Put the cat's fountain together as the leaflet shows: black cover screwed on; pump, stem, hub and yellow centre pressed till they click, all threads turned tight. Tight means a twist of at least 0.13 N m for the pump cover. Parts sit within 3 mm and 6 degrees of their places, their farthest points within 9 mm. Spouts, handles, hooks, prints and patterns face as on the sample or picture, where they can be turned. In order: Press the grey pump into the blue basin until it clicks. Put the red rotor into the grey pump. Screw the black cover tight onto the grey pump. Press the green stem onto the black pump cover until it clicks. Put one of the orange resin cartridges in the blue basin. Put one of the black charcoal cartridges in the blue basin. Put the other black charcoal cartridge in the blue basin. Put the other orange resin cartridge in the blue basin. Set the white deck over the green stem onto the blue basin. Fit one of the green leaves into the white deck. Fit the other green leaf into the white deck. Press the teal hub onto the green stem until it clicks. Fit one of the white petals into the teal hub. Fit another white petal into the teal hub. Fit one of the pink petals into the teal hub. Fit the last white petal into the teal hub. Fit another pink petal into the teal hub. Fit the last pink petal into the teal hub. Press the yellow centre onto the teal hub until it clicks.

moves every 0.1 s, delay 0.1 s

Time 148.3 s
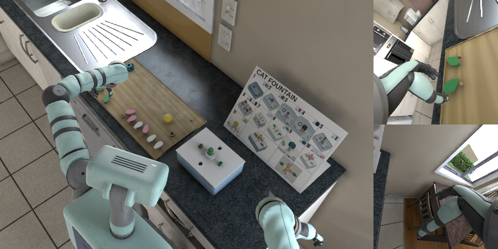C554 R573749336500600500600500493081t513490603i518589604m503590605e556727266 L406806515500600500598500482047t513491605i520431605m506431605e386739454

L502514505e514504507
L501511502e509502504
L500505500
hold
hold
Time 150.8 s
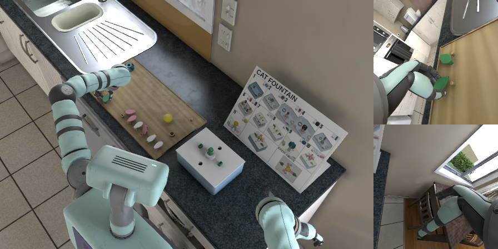C554 R573749336500600500600500493081t513490603i518589604m503590605e556727266 L407813517499600500599500483023t513480605i521444605m506444605e390741456

L502481497500501500500
L506480494500503500500
L513481489500507500500
L519482483500510500500
L527484477501514499500
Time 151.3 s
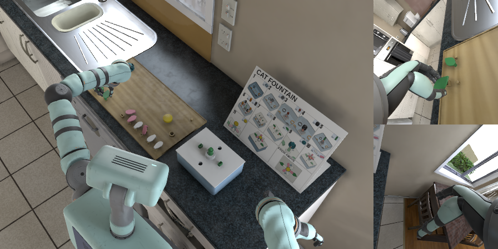C554 R573749336500600500600500493081t513490603i518589604m503590605e556727266 L410804515500600500597500477023t513480605i521444605m506444605e388738454

L532487474501517499500
L534489473500518500500
L535490472500518499500
L535490472500518499500
L534490472499518499500
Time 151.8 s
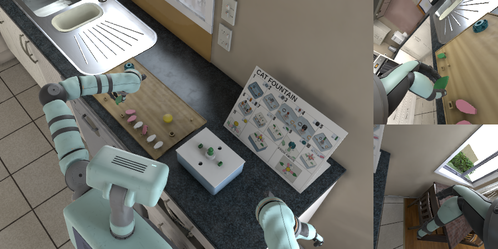C554 R573749336500600500600500493081t513490603i518589604m503590605e556727266 L428797502501600502586500448023t513480605i521444605m506444605e385735452

L535489472499518499500
L534490472500518499500
L534490473500518499500
L534490473500518499500e516491503
L534490472500518499500
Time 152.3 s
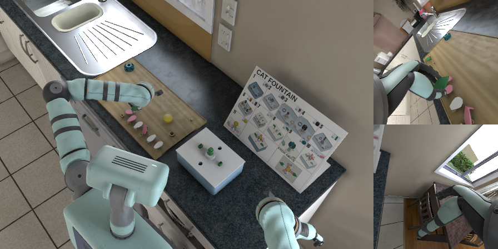C554 R573749336500600500600500493081t513490603i518589604m503590605e556727266 L447792487502600502563500422023t513480605i521444605m506444605e389732453

L534489472500519499500
L534489472499519499500
L534490473499518499500
L534490473500518499500
L534490473500518499500
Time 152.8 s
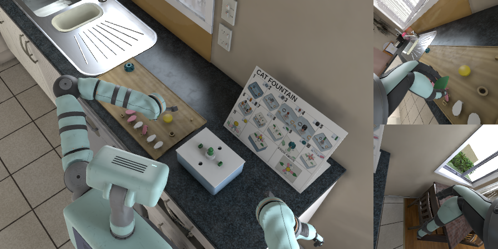C554 R573749336500600500600500493081t513490603i518589604m503590605e556727266 L467787472504600501532499405023t513480605i521444605m506444605e400728455

L533490473499518499500
L533490473499518499500
L533489473500518498500
L534489473499518498500t502481494
L534490473499518499500
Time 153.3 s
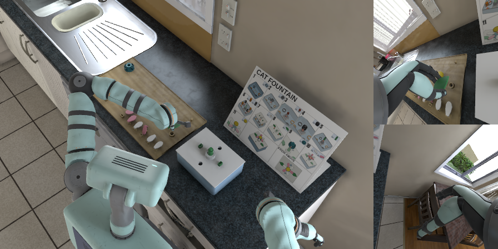C554 R573749336500600500600500493081t513490603i518589604m503590605e556727266 L486782457505600499497499400023t513480605i521444605m506444605e413725455

L533490473499518499500
L533491473499518499500
L533491474499518498500
L533492474500518498500
L533495474500518499500
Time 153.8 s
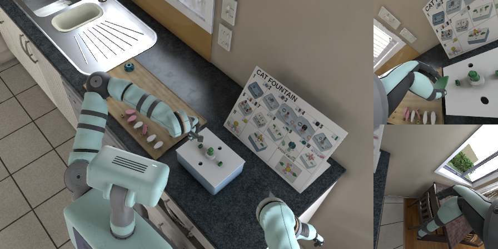C554 R574749336500600500600500493081t513490603i518589604m503590605e556727266 L506778442505600496463498407023t514480604i521444605m506444605e428724454

L534498474499518499500
L534501474499518498500
L530506476499517498500
L526512480499515499500
L520516485499511499500
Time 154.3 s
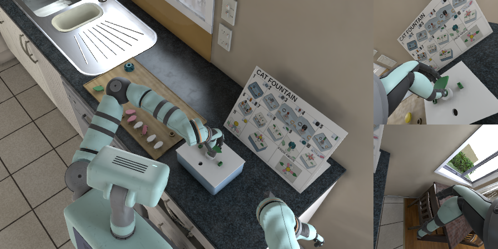C554 R574749336500600500600500493081t513490603i518589604m503590605e556727266 L525778427504600494434498425023t514480604i521444605m506444605e443729452

L514520489499508499500
L508522493500505499500
L503521497500502499500
L500513499
hold
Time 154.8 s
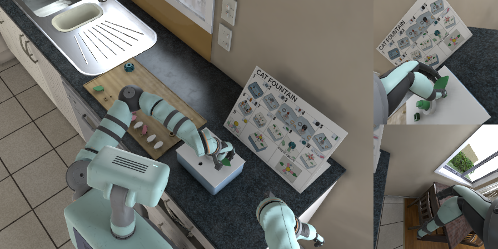C554 R574749336500600500600500493081t513490603i518589604m503590605e556727266 L533789422504600492424498435023t514480604i521444605m506444605e451738452

L498499500500500500500
hold
hold
L498501500500501500500
L498503499500502499500
L498504499500502499500
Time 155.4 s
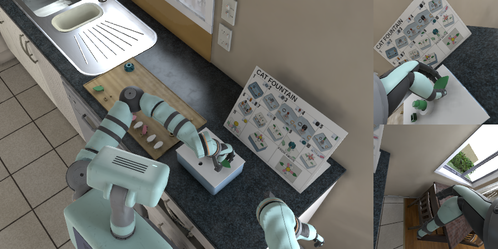C554 R574749336500600500600500493081t513490603i518589604m503590605e556727266 L533791421504600492424498435023t514480604i521444605m506444605e451739452

L498504500
L499503500
L499502499
hold
hold
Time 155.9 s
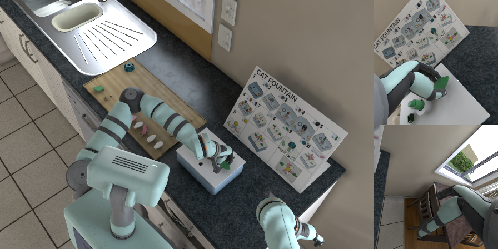C554 R574749336500600500600500493081t513490603i518589604m503590605e556727266 L533793421504600492423499437023t514480604i521444605m506444605e451741453

hold
hold
L498499500t502481495i497511497
L497500501
hold
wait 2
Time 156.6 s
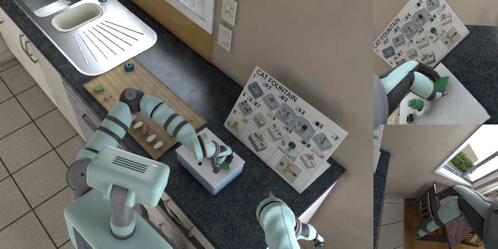C554 R574749336500600500600500493081t513490603i518589604m503590605e556727266 L532794421504600492422499437023t514480604i519444606m506444605e451741453

L498498500499500499500
L497498501498500498500
L497499501497500497500
L497499501497500497500t501485496i499508498m499506498
L497499500498500498500t500495499i500503499m500502499
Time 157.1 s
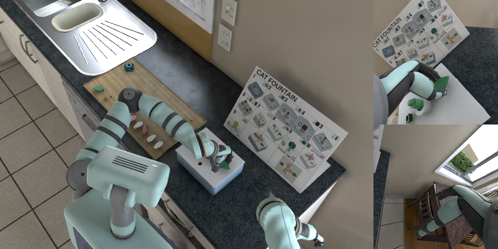C554 R574749336500600500600500493081t513490603i518589604m503590605e556727266 L532794422507599490422499437023t514480605i519443606m506444605e449742454

L498499500t500501500i500499500m500499500
Lt500502500i500499500
Lt500502500i500499500m500498500
Lt500502500i500498500m500498500
Lt500504500i499495500m500494500
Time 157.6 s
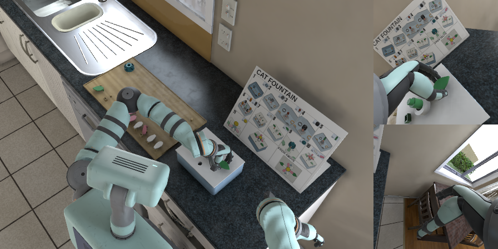C554 R574749336500600500600500493081t513490603i518589604m503590605e556727266 L532794422509599488422499437028t514482605i520441606m506442605e448743455

Lt499503500i500496500m500495500
Lt499501500
Lt499500500
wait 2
L499498500501500500500
L499494499503500502500
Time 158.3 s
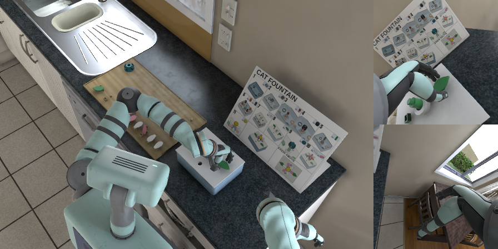C554 R574749336500600500600500493081t513490603i518589604m503590605e556727266 L532794422509599488422499437035t513485605i519437606m506437605e448743455

L499491499506500504500
L499489499508500505500
L499490499508504505500t499497500i500504500m500503500
L499493499505521503500t499491500i500510500m500508500
L499497500501539501500t500488500i500513500m500512500
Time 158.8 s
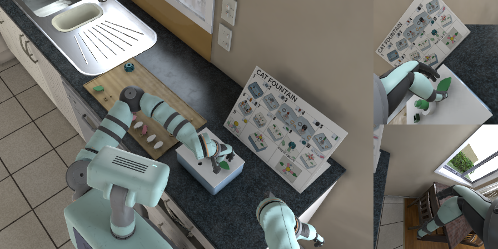C554 R574749335500600500600500493081t513490603i518589604m503590605e556727266 L532790422501600499421500439034t513485605i520438606m506437605e452737452

L498499501500548500500t500489500i500507499m500510500
L497499501500550499500t500496500i500505499m500505500
L498498501499550499500m500501500
L500498500499550500500t500495498i500504499m500502499
L500499499500549500500t500498500i500501500m500501500
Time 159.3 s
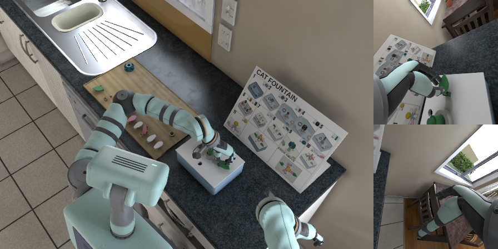C554 R573749336500600500600500493081t513490603i518589604m503590605e556727266 L531790422499600500402499520011t513473605i520450605m506449605e443751459

L499499500500547499500t500494499i500501500m500503499
L495499504500529500500t501489497i499504499m499506498
L490500507501510502500t500501500i500499500m500500501
L488500509502502503500m500498501
L489499508502500503500i501497501
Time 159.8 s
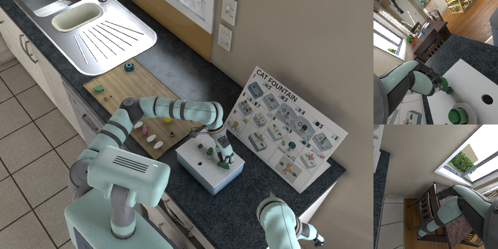C554 R574749336500600500600500493081t513490603i518589604m503590605e556727266 L530790423498600501433498575000t513465603i519453604m505453604e447759457

L494499505
L498499501
hold
hold
L498500500
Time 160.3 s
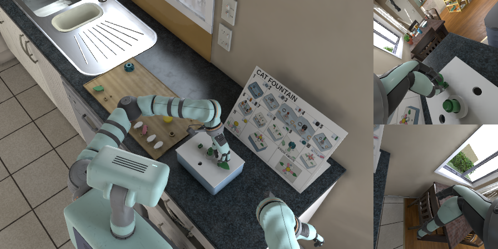C554 R574749336500600500600500493081t513490603i518589604m503590605e556727266 L528790426495600502434495575008t513471604i520450605m505450605e446758458

L498501501
L499501501500501500500
L499501500
L498502500
L498502500
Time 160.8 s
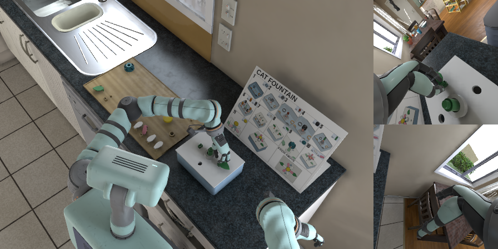C554 R574749336500600500600500493081t513490603i518589604m503590605e556727266 L528791426495600502434495575008t513471604i520450605m505450605e446759458

L498502501
L499502501
L499502501
hold
L498501500
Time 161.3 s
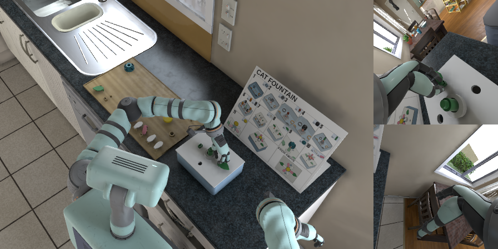C554 R574749336500600500600500493081t513490603i518589604m503590605e556727266 L527792426495600502434495575007t513471604i520450605m505451605e446760458

L498502500
hold
L498502501m500499501
hold
L499501500
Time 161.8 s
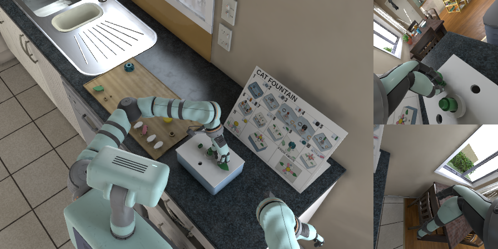C554 R574749336500600500600500493081t513490603i518589604m503590605e556727266 L527793426495600502434495575007t513471604i520451605m505451605e446760458

L499502500
hold
L499502501499500502500
L499503501498500503500
L498503500502500498500m500498501
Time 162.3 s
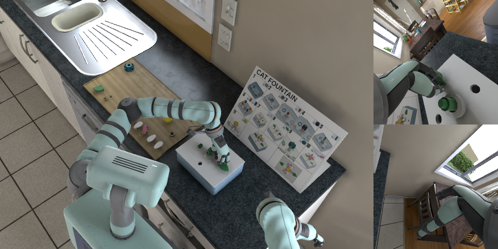C554 R573749335500600500600500493081t513490603i518589604m503590605e556727266 L527793426494600502434495575007t513471604i520451605m505451605e446760458

L497504499506499494500i500499501
L498504501501500500500i500498501
L500504503494500508500m500497501
L500504502496500505500i500497501
L498503500502500498500
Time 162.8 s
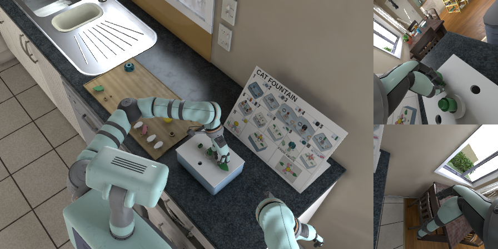C554 R573749335500600500600500493081t513490603i518589604m503590605e556727266 L528794426493600500434495575006t513471604i519452605m505451605e447760457

L497503500504500497500
Li501496501m501497502
L498503501i501496501
hold
L498502501i501496501
L498495501
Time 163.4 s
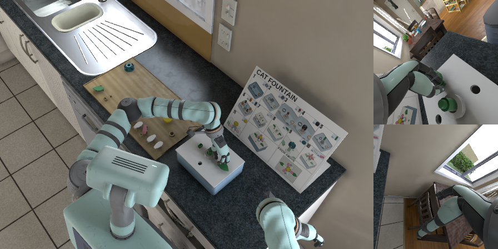C554 R574749335500600500600500493081t513490603i518589604m503590605e556727266 L527793426495600503434495575007t513471604i520451605m506450605e446760458

L498487500i501496501m500497501
L499476500i500500501m500499500
L498470500t500503500i500499499m499498499
L495473501500498500500t500509500i499494499m500493499
L491480505500496500500t500514500i500488499m500488499
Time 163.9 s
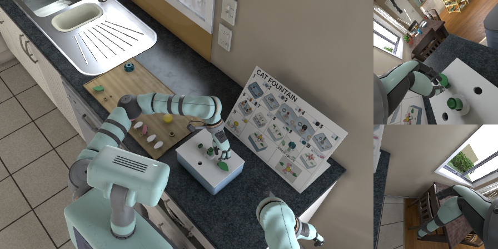C554 R574749336500600500600500493081t513490603i518589604m503590605e556727266 L527785427495600503434494575011t513471604i520448606m506448606e446755458

L485486512500493499500t500514500i500486500m500487500
L478490517500489499500t500510500i500491500
L470496523499485500500
L464501528499483500500
L463504529500482500500
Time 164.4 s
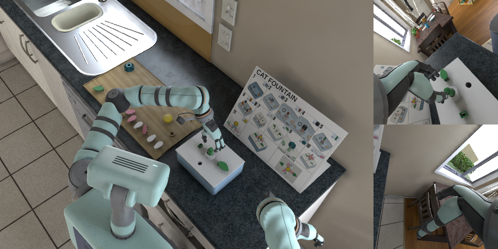C554 R574749336500600500600500493081t513490603i518589604m503590605e556727266 L518779434495600502422495562041t513487604i520434605m505433605e433751461

L463506529500482500500
L463507529500482500500
L463507529500481500500
L463507528500481500500
L463507528500482500500
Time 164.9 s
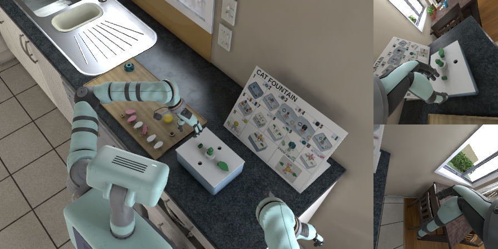C554 R573749336500600500600500493081t513490603i518589604m503590605e556727266 L498782450496600500405496531042t513488604i520433605m505433605e406750462

L464506529500482500500
L464507529500481500500
L464507528500481500500
L463507528500482500500
L463507529501482500500
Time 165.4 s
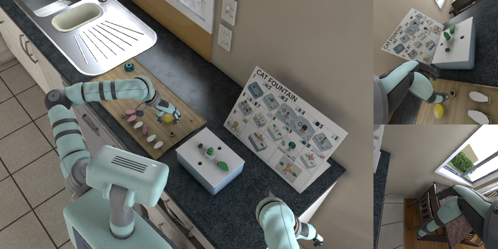C554 R573749336500600500600500493081t513490603i518589604m503590605e556727266 L477787467497600498400497495042t513488604i520433605m505433605e384746455

L463507529501481500500
L464506528500481500500
L464506528500481501500
L464507528501481501500
L463507529501482500500
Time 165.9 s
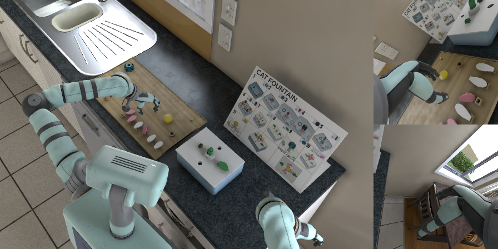C554 R573749336500600500600500493081t513490603i518589604m503590605e556727266 L457791483498600498408498460042t513488604i520433605m505433605e371739444

L463507528501482500500
L463507528501481500500
L464506528501481500500
L464507528501481500500
L464507528501481500500
